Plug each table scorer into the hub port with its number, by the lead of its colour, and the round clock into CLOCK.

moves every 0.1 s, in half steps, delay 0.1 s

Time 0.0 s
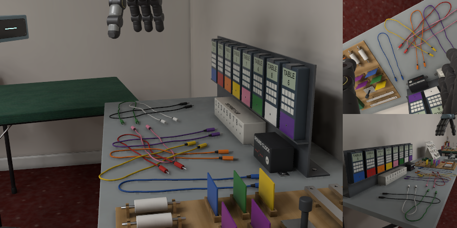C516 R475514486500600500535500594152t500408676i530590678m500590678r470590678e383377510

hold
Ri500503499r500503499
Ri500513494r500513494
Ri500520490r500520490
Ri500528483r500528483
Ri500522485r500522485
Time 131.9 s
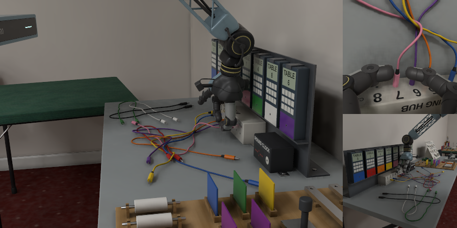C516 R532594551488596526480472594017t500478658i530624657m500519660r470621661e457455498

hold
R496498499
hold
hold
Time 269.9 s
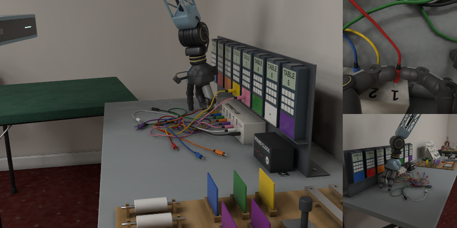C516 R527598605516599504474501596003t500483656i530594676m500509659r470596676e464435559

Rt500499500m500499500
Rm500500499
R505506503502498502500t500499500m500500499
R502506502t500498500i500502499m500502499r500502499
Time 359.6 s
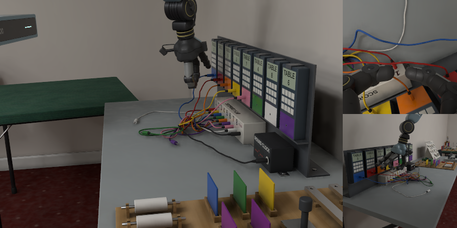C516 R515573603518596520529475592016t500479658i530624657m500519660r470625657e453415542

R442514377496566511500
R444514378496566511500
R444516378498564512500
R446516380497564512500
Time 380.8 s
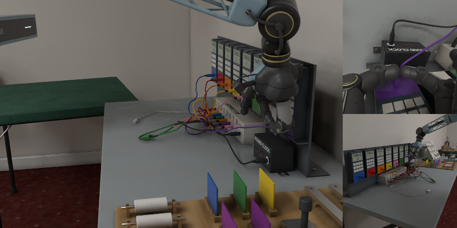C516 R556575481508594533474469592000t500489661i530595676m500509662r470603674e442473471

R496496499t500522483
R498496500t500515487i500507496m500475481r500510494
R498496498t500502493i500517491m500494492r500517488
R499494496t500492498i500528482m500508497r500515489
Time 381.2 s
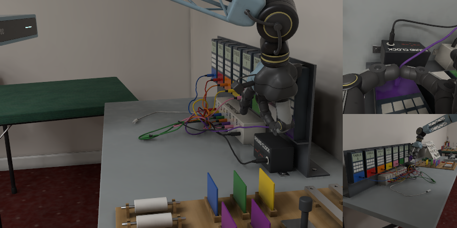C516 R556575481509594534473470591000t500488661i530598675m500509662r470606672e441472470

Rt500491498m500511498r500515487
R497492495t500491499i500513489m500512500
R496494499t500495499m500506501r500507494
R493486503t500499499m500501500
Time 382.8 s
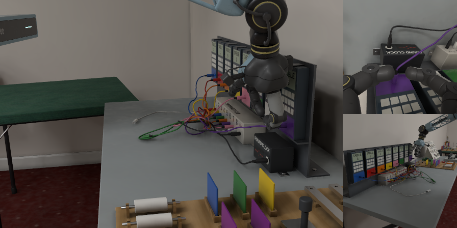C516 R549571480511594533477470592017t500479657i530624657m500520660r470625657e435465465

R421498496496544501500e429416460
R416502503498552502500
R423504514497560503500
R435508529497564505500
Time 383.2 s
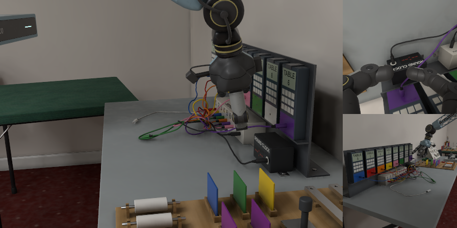C516 R533571479520595525509473596020t500478657i530624657m500521660r470625657e422449458

R449510540497566505500
R458512544497566505500
R464510543496562507500
R471510541496556507500
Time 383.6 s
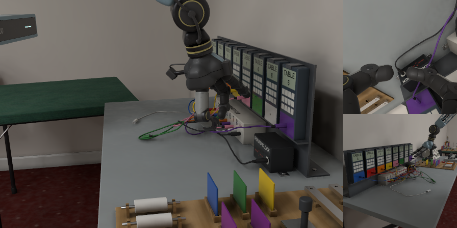C516 R523573487525596512553476581020t500478657i530624657m500521660r470625657e423427469

R473510539499554506500
R474510537499554506500
R474508537499554506500
R475508540499554506500
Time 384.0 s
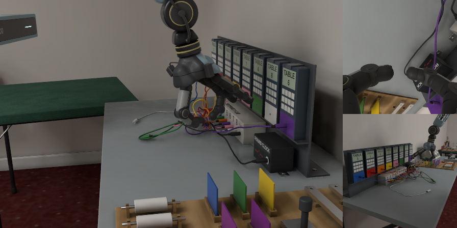C516 R517575494524597501582479554020t500478657i530624657m500521660r470625657e433414491

R475510540500554508500
R473512541500558508500
R470512543501562506500
R467514550503568507500
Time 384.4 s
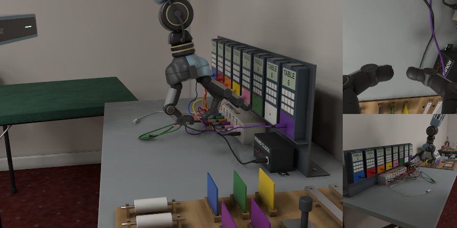C516 R512577502518598493597483516020t500478657i530624657m500521660r470625657e441409513

R464516554504574509500
R462516555504580509500
R461516557505582507500
R461516557505582505500
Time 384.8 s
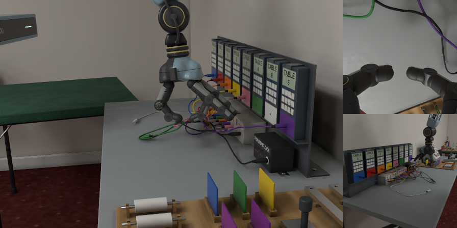C516 R504580513508599489591488461020t500478657i530624657m500521660r470625657e447408533

R460516555507580504500
R460518555507580504500
R460516555508580502500
R462518553508582500500
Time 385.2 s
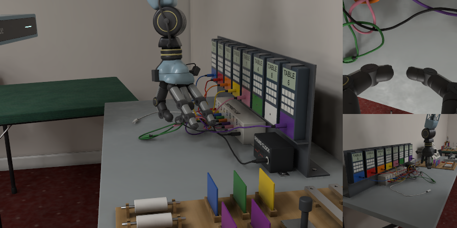C516 R496584524500600491554493416020t500478657i530624657m500521660r470625657e450409547

R463518549508582500500
R468520542509578498500
R474524533509574498500e505508495
R483522521507560497500e506510489
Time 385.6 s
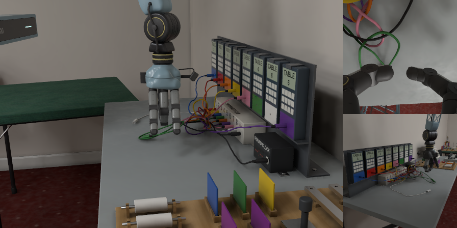C516 R488588535498600498499498400020t500478657i530624657m500521660r470625657e451410554

R492518509505540497500e506510489
R497510503502520498500e504506493
Re501502494
R500500500
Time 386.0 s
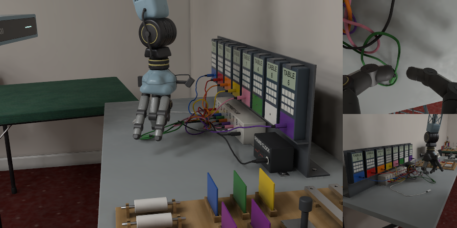C516 R487591537500600501473500404020t500478657i530624657m500521660r470625657e452412552

hold
hold
R500510500
R500526502t500501500
R501536504t500505500m500496500
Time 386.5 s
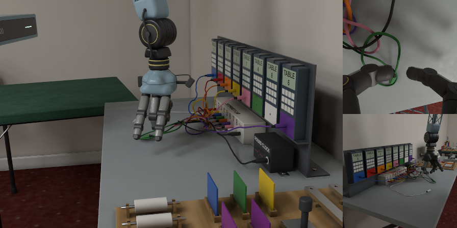C516 R487592537500600501473500404020t500478657i530624657m500521660r470625657e453413552

R501536504
R500526502m500495500
Rt500503500m500495500
Rt500503500m500495500
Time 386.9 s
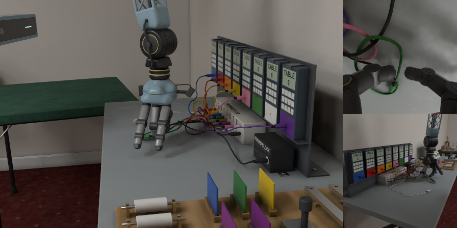C516 R487599537499600501473500404012t500482657i530624657m500517660r470625657e456418551

Rt500503500m500495500
Rt500504500m500495500
Rt500504500m500495500
R500490500t500504500m500495500
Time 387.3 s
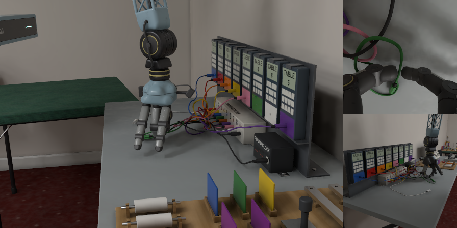C516 R487599537500600501473500404003t500485658i530624657m500511660r470625657e456419550

R498478498t500504500m500495500
R499470496t500505500m500494500
R499468496t500501499m500497499
R499478496t500505496i500497503m500492495r500496503
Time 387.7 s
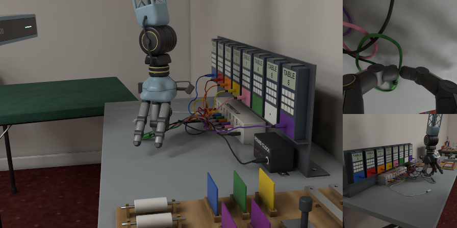C516 R487595537500600501473501404000t500487659i530624657m500509662r470625657e454416551

Rt500509494i500494505m500486491r500493506
Rt500511493i500493506m500484490r500493506
Rt500510494i500492506m500486491r500492506
Ri500492506m500487492r500492506
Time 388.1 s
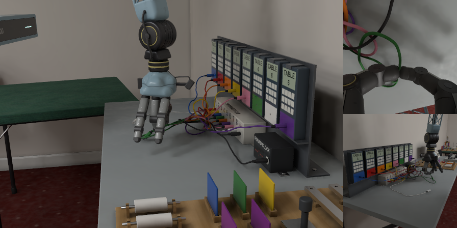C516 R487593536500600501473501404000t500488658i530620661m500506660r470619661e453413551

Ri500492506r500492506
R500494500i500492505r500492505
R497478495498492500500i500492505r500492505
R495462487496480499500i500492505r500492505
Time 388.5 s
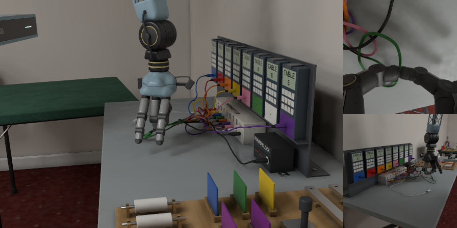C516 R487592536500600501473500404000t500488658i530610668m500506660r470610668e453413552

R492456470496460499500i500492505r500492505
R492462453496444501500i500492504r500493504
R491480435496430501500i500493503
R495496427498422500500i500495502
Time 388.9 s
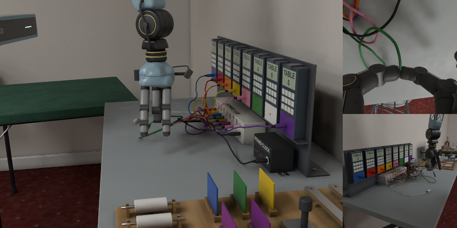C516 R485584531500600498499498400000t500488658i530601674m500506660r470601674e448406549

R494504423498420500500i500496502r500498501
R494504423498420500500i500498501
R493504425498420498500
R493510427498424498500
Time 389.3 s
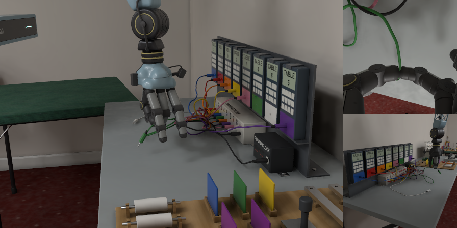C516 R484584515502600497554496416000t500488658i530595676m500506660r470598675e446406532

R494522441498434498500
R499536465498450500500
R506548493500470500500
R508554510500486500500
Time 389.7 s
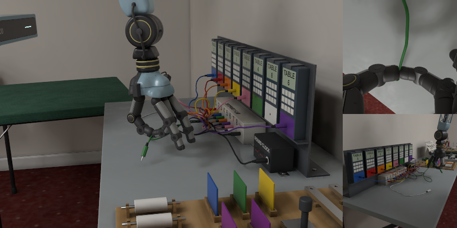C516 R483589503505600497587495451000t500488658i530595676m500506660r470598676e444410516

R508550518r500499500
R511542523
R510536522r500499500
R506528518t500508495i500501500m500488492
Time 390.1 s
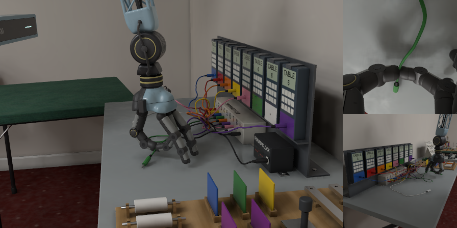C516 R485599506505600498590495456000t500488658i530595676m500506660r470596676e450419517

R504516509t500503497i500508496m500495496r500506497
Rt500495499i500511494m500506499r500519489
R502508502502498502500t500491500i500525484m500511500r500516491
R500504500t500491501i500523484m500512501r500522484
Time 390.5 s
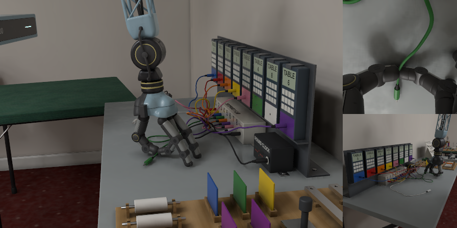C516 R486602509506600497589493456000t500487657i530601673m500508659r470604672e452421519

Rt500493501i500520485m500509501r500512490
Rt500497500i500508493m500503500r500509492
Rt500499500i500502498
Rm500499500
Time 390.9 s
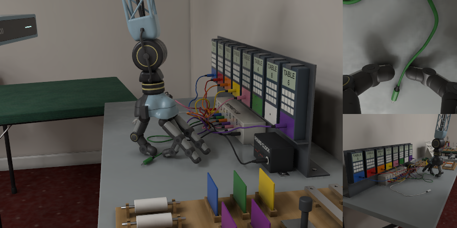C516 R486603509505600498590494456017t500479658i530627655m500520660r470623658e452422519

Ri500501499
hold
Ri500503497
Ri500505496
R502496500
